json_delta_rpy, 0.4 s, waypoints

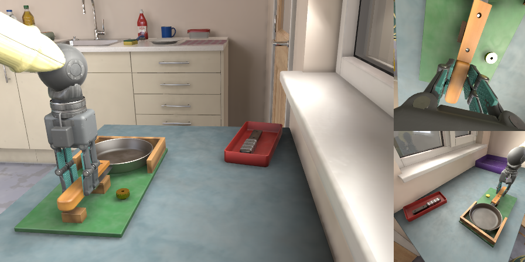R 568 -309 73, 0 0 -100, 96 -28 0, 31. Camera 717 -999 409, 13 93 -33, 99 -14 -3

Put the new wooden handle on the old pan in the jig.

{"arm": {"position": {"x": 0.1, "y": 0.0, "z": -10.3}, "rotation": {"roll": 0.1, "pitch": -0.1, "yaw": -0.1}, "grip": 0.20}}
